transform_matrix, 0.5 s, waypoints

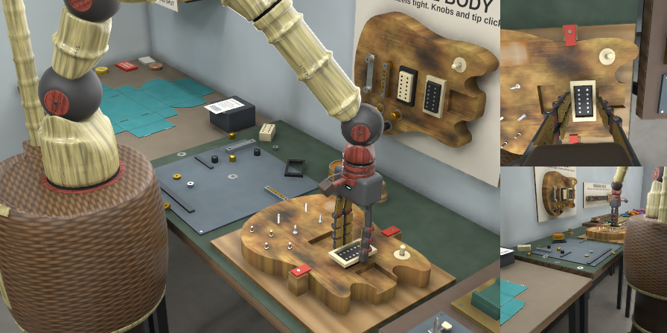R 497 -379 914, -1 0 -100, 15 -99 0, 51. Base. Camera -166 -1270 1695, 38 79 -47, 90 -44 -2
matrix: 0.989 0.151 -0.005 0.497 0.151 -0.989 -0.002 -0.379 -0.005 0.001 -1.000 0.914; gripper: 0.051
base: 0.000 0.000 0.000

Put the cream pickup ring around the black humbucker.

matrix: 0.989 0.151 -0.004 0.497 0.151 -0.989 -0.002 -0.379 -0.005 0.002 -1.000 0.903; gripper: 0.042
